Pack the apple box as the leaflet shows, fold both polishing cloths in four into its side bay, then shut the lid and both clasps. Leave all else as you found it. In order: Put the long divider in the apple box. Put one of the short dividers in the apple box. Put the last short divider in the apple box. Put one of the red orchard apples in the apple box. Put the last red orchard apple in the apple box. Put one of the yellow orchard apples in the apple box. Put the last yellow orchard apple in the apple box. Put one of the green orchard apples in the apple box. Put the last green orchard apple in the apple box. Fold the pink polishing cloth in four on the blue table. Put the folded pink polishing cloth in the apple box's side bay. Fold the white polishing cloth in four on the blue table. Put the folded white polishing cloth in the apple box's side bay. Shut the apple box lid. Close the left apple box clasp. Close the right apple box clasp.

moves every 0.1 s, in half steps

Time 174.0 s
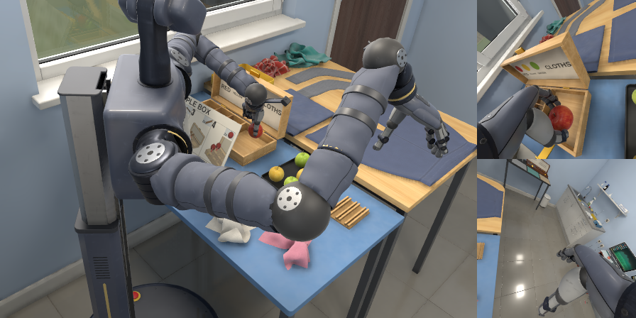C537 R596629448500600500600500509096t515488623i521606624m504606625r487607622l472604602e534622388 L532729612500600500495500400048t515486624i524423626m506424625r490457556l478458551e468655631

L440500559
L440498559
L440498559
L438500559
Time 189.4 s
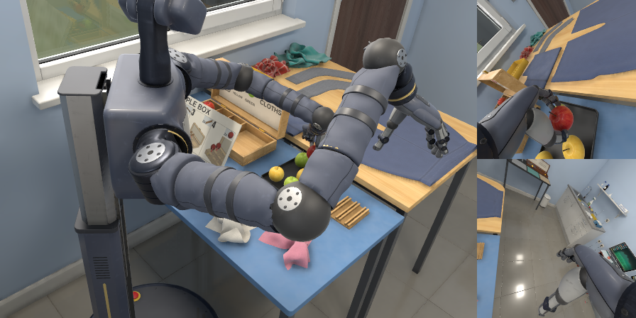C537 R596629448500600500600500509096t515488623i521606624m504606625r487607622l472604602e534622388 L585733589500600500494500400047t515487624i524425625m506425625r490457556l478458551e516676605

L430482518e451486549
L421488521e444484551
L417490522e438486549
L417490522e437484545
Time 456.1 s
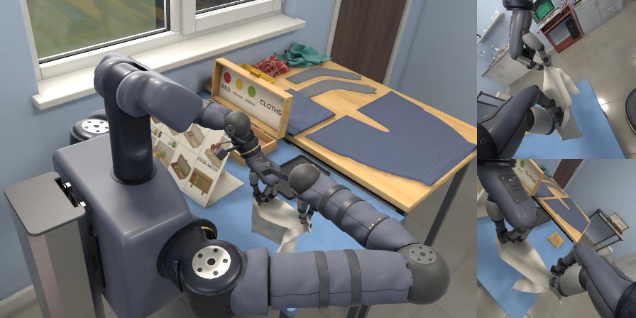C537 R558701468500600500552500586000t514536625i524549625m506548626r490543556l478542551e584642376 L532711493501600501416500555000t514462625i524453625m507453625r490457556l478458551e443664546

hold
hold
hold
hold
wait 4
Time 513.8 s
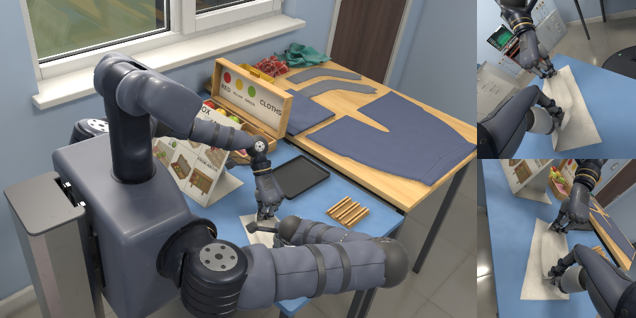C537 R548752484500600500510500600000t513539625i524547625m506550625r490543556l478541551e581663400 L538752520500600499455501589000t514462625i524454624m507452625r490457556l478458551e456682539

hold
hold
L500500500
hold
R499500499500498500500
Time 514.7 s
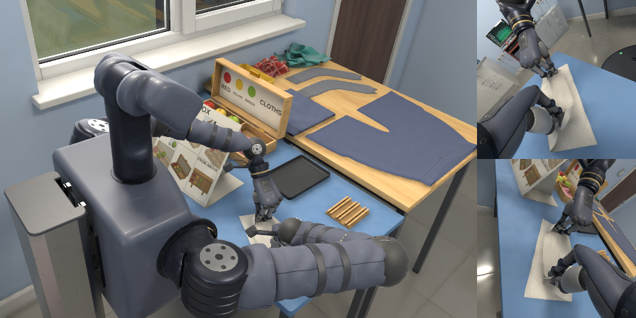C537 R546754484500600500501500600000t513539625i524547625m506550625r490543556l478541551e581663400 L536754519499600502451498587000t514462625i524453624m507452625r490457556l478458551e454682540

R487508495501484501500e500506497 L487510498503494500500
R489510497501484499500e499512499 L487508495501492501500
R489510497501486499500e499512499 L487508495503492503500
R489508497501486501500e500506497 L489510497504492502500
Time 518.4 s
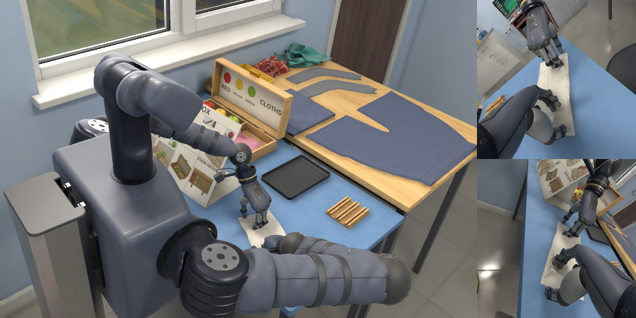C537 R543759477500600502482498598045t515517624i524577626m506576625r490540566l479539560e582668394 L529759521492599508431489571036t515477624i524426625m507428625r490460566l478460559e445680542

R502504493 L493504507501494501500i500503501
R502504493i500499499 L494506505503494503500
L496506504504496502500i500503500
Rt500500501i500498500 Li499503500
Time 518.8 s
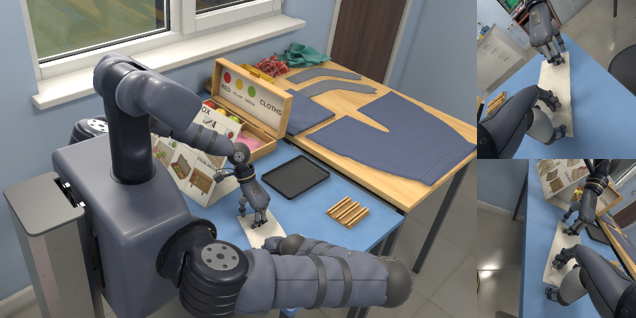C537 R543759476500600502481498598044t515518624i524577625m506576625r490540566l479539560e582668393 L528758522491599508428488568035t515477624i524428626m507428625r490460566l478460559e443680543

R501504499 Li499503500
hold
hold
hold
R500492500 L499494501t500504500i500497499m500497500
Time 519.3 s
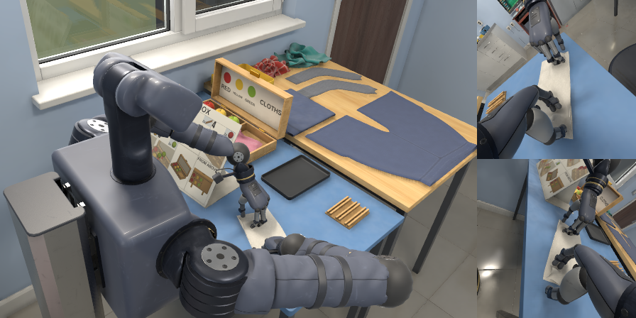C537 R543759476500600502481498598043t515519625i524576625m506576625r490540566l479539560e582668393 L528759522492599508428488568034t515477624i523430626m507428625r490460566l478460559e443679543

R500480500t500498500 L500484500t500506500i500493499m500494500
R501470501 L503474500500500500500i500493500
R500468500 L501472499
R500468500 L501472499
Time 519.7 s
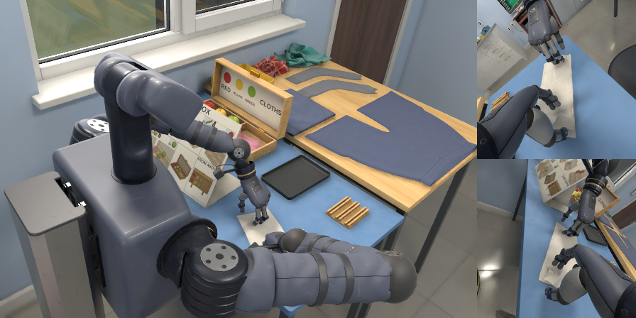C537 R543754476500600502482498598044t515517625i524576625m506576625r490540566l479539560e583664392 L528754522491599509428488568046t515483624i523423625m507422625r490460566l478460559e442677544

R500466497t500501500 L503474497
R512454489499508501500 L506474495496506498500
R524440478499518501500 L509478489492512494500
R528432474497522500500 L510480488492516491500
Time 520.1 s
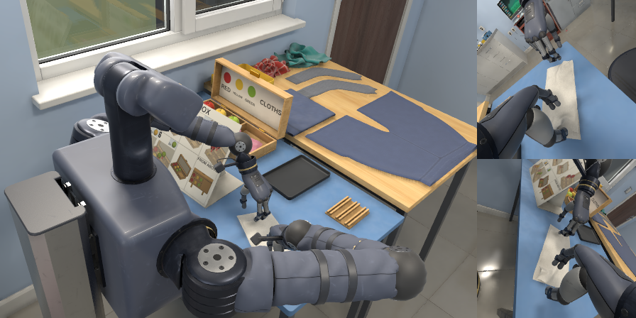C537 R545744473500600501488499599044t515517625i524576625m506576625r490540566l479539560e584657388 L529749521494600506431491571046t515483624i523423625m507422625r490460566l478460559e442676544

R527430473497522500500 L509480486493516493500
R528430474497520500500 L510480488492516494500
R528432474497520500500 L510484488492516494500
R531432477499520501500e496450460 L510490488494512497500
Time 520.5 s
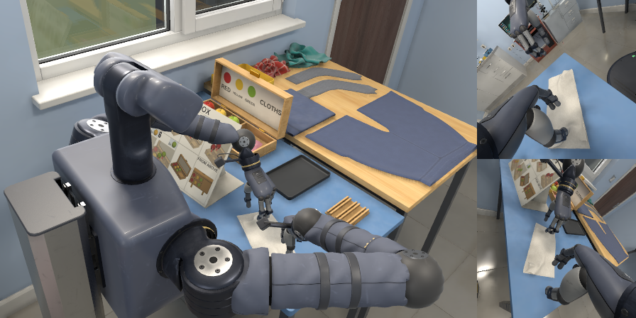C537 R552729468500600500504500600044t515518625i524576625m506576625r490540566l479539560e585648378 L531745518499600501440499580046t515483624i523423625m507422625r490460566l478460559e444677543

R535434482500520500500 L511496485499512499500
R536434483500520500500 L512500484500512500500
R536436483500520500500 L512502484500510500500
R535434485500520500500 L513500485500510500500
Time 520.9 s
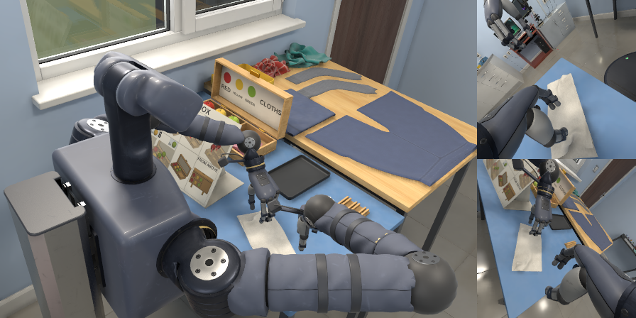C537 R559714464500600501519500598044t515518625i524576625m506576625r490540566l479539560e583639369 L534744515500600500447500585046t515483624i523423625m507422625r490460566l478460559e448678542

R533434483497520500500 L512498484500512500500
R535434482497520500500 L512498484500512500500e524496497
R536434483500518500500e484466468 L512500484500512500500
R536436483500518500500 L513500485500510500500
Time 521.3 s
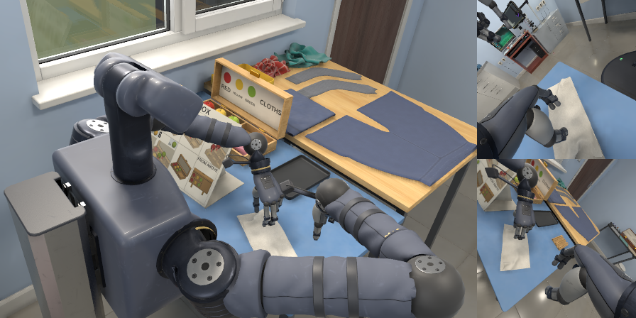C537 R567700460500600500533500594044t515518625i524576625m506576625r490540566l479539560e580632361 L537744511500600500454500589046t515483624i523423625m507422625r490460566l478460559e453678541

R536436483500520500500 L512500484500510500500
R536434483500520500500 L511500485500510500500
R536434483499520499500 L511500485500512500500
R536434483499520499500 L511500485500512500500
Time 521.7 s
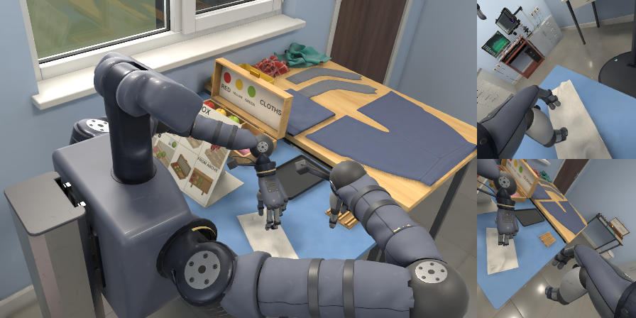C537 R575686456500600500547500588044t515518625i524576625m506576625r490540566l479539560e577627355 L539744508500600500462500592046t515483624i523423625m507422625r490460566l478460559e457679540

R536434483500520500500 L512500484500512500500
R536434483500518500500 L512500484500510500500
R533440483500518500500e488478490 L512500484500510500500
R520462490 L507500490
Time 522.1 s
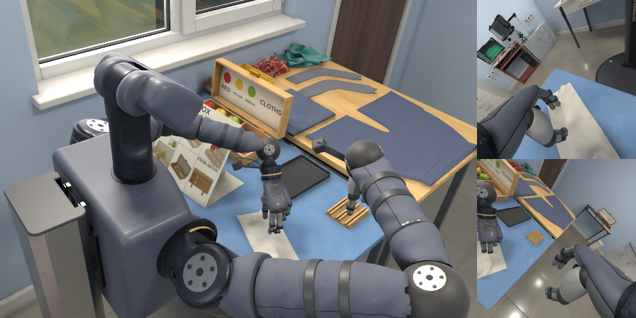C537 R582672452500600501559500581044t515518625i524576625m506576625r490540566l479539560e575624351 L542744505500600500469500595046t515483624i523423625m507422625r490460566l478460559e462679538

R506486497497504500500
R500500500
R499502501500500500500
hold
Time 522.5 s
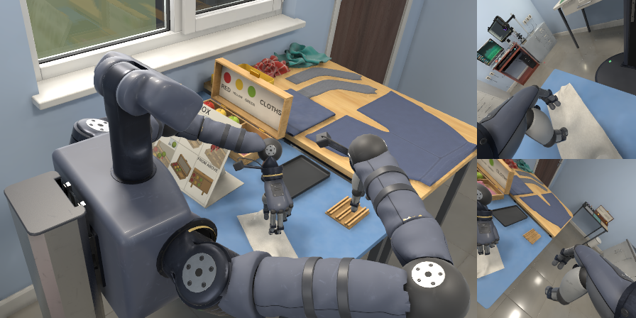C537 R583670452500600500560501580044t515518625i524576625m506576625r490540566l479539560e575623351 L542744504500600500470500595046t515483624i523423625m507422625r490460566l478460559e462679537

L500502500
L499512501
L499524501500496500500
L497530503499494499500
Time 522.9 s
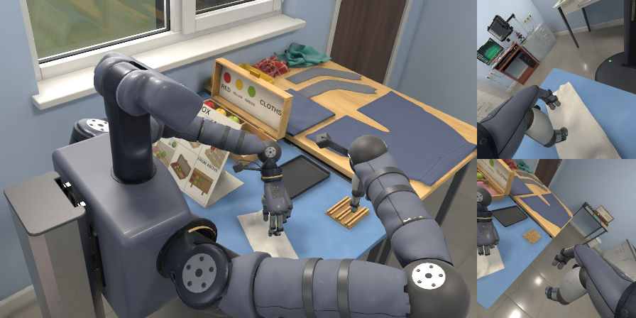C537 R583671452500600500560500580044t515518625i524576625m506576625r490540566l479539560e575623351 L542747504500600500469500595046t515483624i523423625m507422625r490460566l478460559e462681537

L497528503499494499500
R500498500 L497526503
L500524500500498500500
L500522500
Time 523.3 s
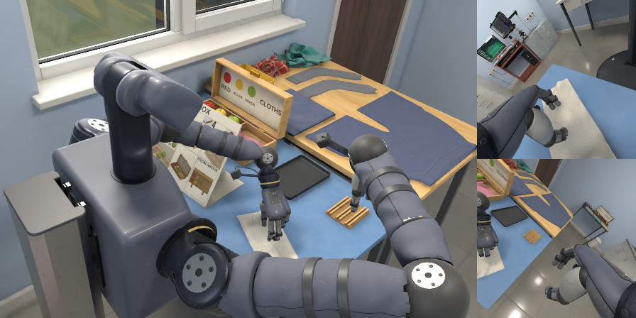C537 R583670452500600500560500580044t515518625i524576625m506576625r490540566l479539560e575623351 L542753505500600499466501594046t515483624i523423625m507422625r490460566l478460559e462684536

L500520500
L500518500
L500516500
L500510500
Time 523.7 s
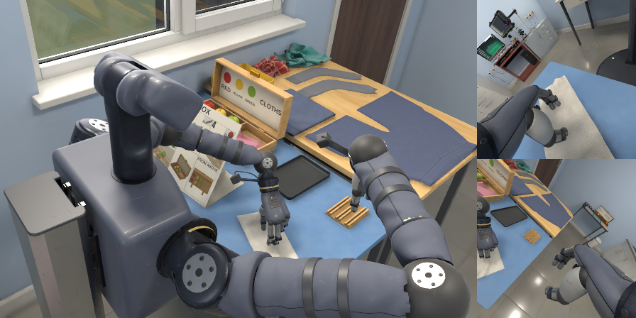C537 R583670452500600500560500580044t515518625i524576625m506576625r490540566l479539560e575623351 L542757505500600499466501594046t515483624i523423625m507422625r490460566l478460559e462686535

L500504500
hold
hold
L500502500
L500504500
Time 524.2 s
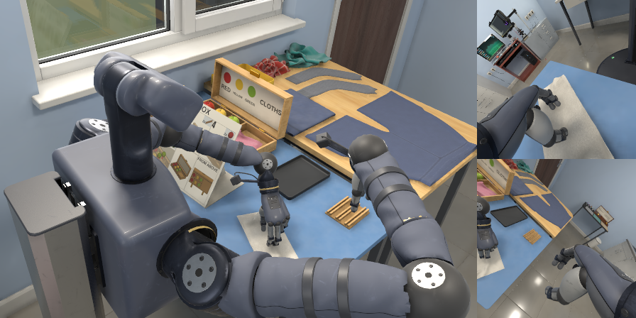C537 R583670452500600500560500580044t515518625i524576625m506576625r490540566l479539560e575623351 L542758505500600499466501594046t515483624i523423625m507422625r490460566l478460559e462686535

L500506500
L500506500
L500504500
L500502500
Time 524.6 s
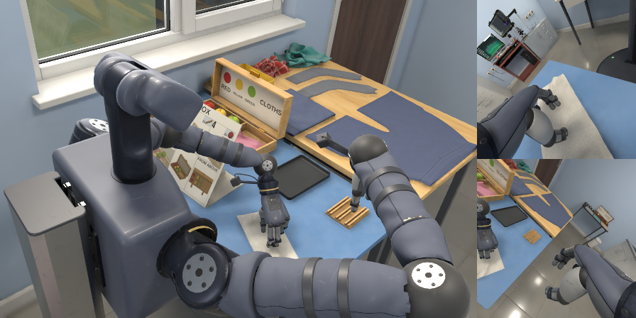C537 R583670452500600500560500580044t515518625i524576625m506576625r490540566l479539560e575623351 L542759505500600499466501594046t515483624i523423625m507422625r490460566l478460559e462687534

L499504499
L499508499
L500506500
Lt500500501
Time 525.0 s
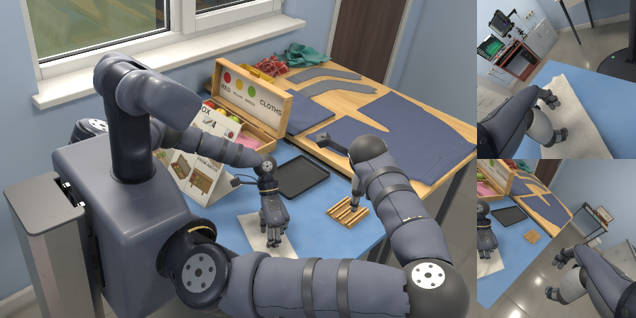C537 R583670452500600500560500580044t515518625i524576625m506576625r490540566l479539560e575623351 L542759505500600499466501594046t515484624i523423625m507422625r490460566l478460559e462687534

hold
Li501500500
hold
Lt500495500i500505500m500505500
L499508501
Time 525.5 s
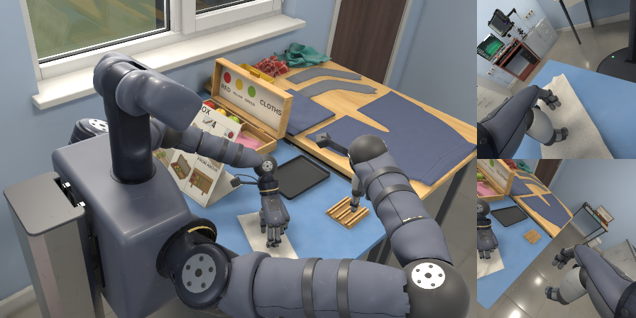C537 R583670452500600500560500580044t515518625i524576625m506576625r490540566l479539560e575623351 L542759505500600500466500594043t515483625i524425625m507425625r490460566l478460559e463687534

Lt500495500i500505500m500505500
Lt500495500i500505500m500505500
Lt500495500i500505500
Lt500494500i500505500m500504500
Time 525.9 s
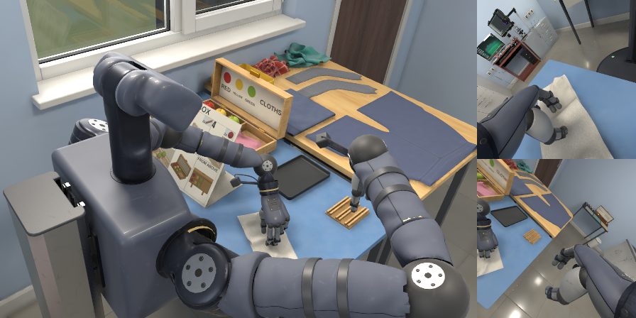C537 R583670452500600500560500580044t515518625i524576625m506576625r490540566l479539560e575623351 L542759505500600500466500594034t515480625i524431626m507431625r490460566l478460559e463687534

Lt500494500i500506500m500504501
Lt500493500i500506500m500504501
Lt500493500i500506500m500505500
Lt500493500i500506500m500506500
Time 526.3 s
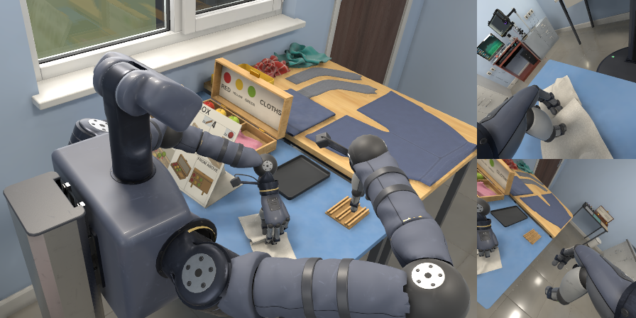C537 R583670452500600500560500580044t515518625i524576625m506576625r490540566l479539560e575623351 L542759505500600500466500594022t515474625i524438626m507436626r490460566l478460559e463687534

Lt500493500i500506500m500506500
Lt501493500i500506500m500506500
Lt501492499i500506499m500506499
Lt501492499i500507499m500506499
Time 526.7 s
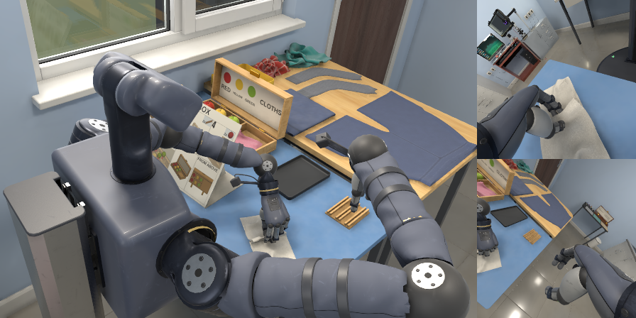C537 R583670452500600500560500580044t515518625i524576625m506576625r490540566l479539560e575623351 L542759505500600500466500594008t514467625i524446625m507444625r490460566l478460559e463687534

L499508499t501492499i500506500m500506500
Li499505500m500505500
Lt500499500i499506499m500506500
Lm499507499
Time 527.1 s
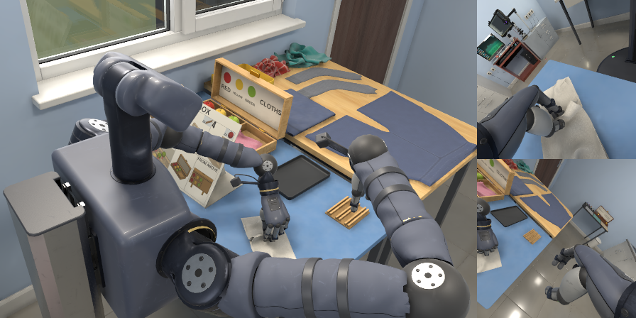C537 R583670452500600500560500580044t515518625i524576625m506576625r490540566l479539560e575623351 L542759505500600500466501594003t514467626i524450626m507449626r490460566l478460559e463687534

Lt502481494i497509497m499508496r500500499l501500499
Lt504466486i495514494m498513492r500500497l501500498
Lt506456477i493519490m498517487l501500497
Li493520490m497517488r500500497
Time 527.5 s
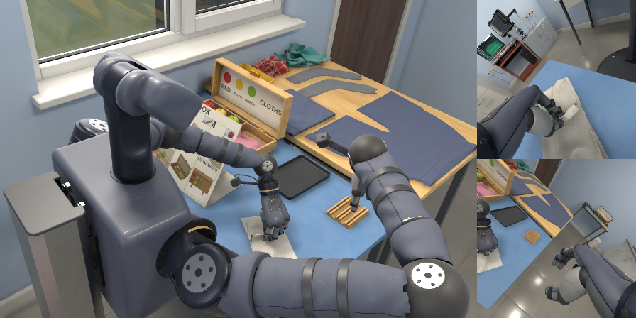C537 R583670452500600500560500580044t515518625i524576625m506576625r490540566l479539560e575623351 L542759505500600499466501594000t513464625i524452625m506450625r490460564l479460557e463687534

L499510501r500500497l500500498
Lt507459478r500500497l500500498
Lt507458478m497519488r500500497l500499498
Lr500500497l501499498
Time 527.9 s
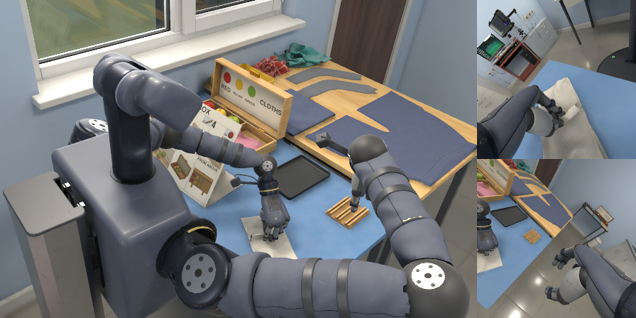C537 R583670452500600500560500580044t515518625i524576625m506576625r490540566l479539560e575623351 L542759505500600499466501594000t514464625i524452625m507449625r490460560l479460554e463687534

Lr500499497l500499498
Ll500499498
Lr500499498
Lr500499499l500499499
hold
Lr499499499
Lr499499499
Lr500499499
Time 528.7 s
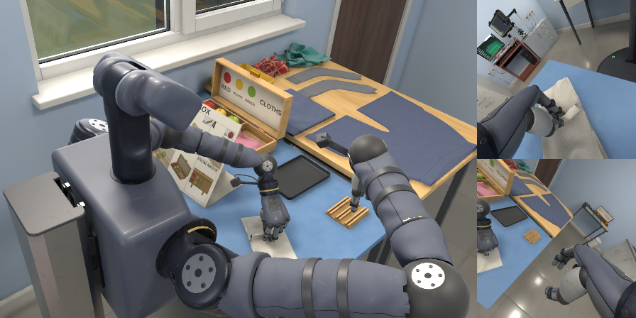C537 R583670452500600500560500580044t515518625i524576625m506576625r490540566l479539560e575623351 L542759505500600499466501594000t514464625i524452625m507449625r490458556l478458551e463687534

Lr500498499
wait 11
L497500500
L497488500
L499480501
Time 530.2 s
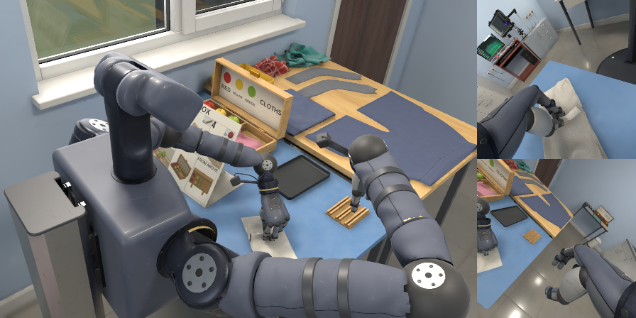C537 R583670452499600500560500580044t515518625i524576625m506576625r490540566l479539560e575623351 L542758505500600499466501594000t514464625i524452625m507449625r490457556l478458551e462687534

L499474501
L497474500
L499474499500498500500
L500474500
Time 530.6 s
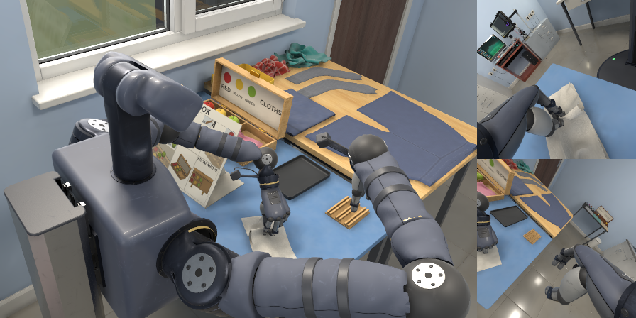C537 R583670452500600500560500580044t515518625i524576625m506576625r490540566l479539560e575623351 L541752505500600499465501594000t514464625i524452625m507449625r490457556l478458551e461685536

L500472500
L500468500
L500464500
L500458500500498500500
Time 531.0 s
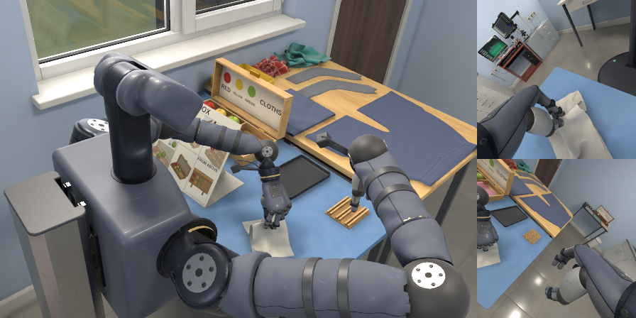C537 R583670452500600500560500580044t515518625i524576625m506576625r490540566l479539560e575623351 L541745505500600499465501594000t514464625i524452625m507449625r490457556l478458551e460682537

L500454500500496500500e495474513
L499454501e495472513
L500452500499498501500
L500452500499496501500
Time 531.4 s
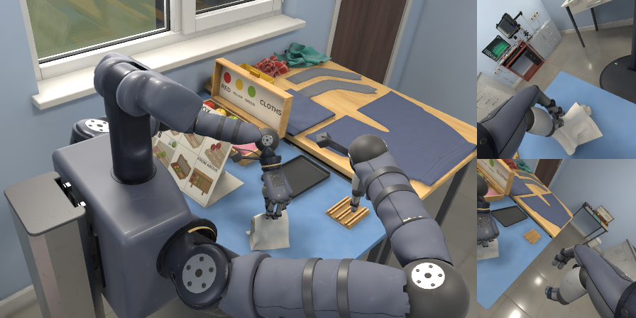C537 R583670452500600500560500580044t515518625i524576625m506576625r490540566l479539560e575623351 L541734505500600499463501593000t513464625i524452625m507449625r490457556l478458551e459676540

L500454500
L499454499501498501500
L500454500501498501500
L500454500500498500500
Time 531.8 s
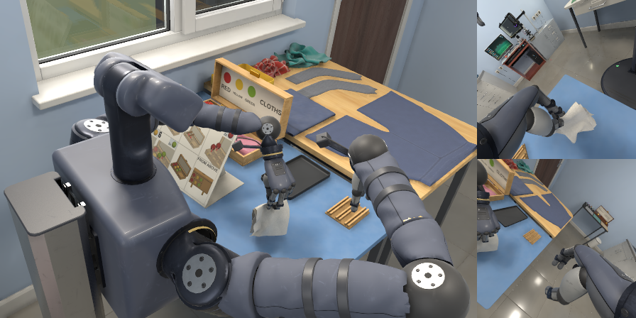C537 R583670452500600500560500580044t515518625i524576625m506576625r490540566l479539560e575623351 L541725505499600500461500592000t513464625i524452625m507449625r490457556l478458551e458672541

L500456500500496500500
L500472500
hold
hold
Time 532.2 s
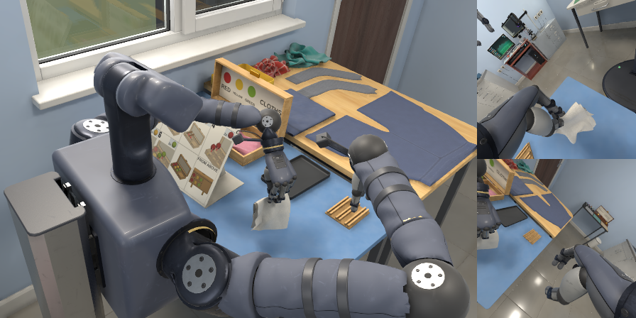C537 R583670452500600500560500580044t515518625i524576625m506576625r490540566l479539560e575623351 L541720505500600500459500591000t513464625i524452625m507449625r490457556l478458551e458670542

hold
hold
hold
hold
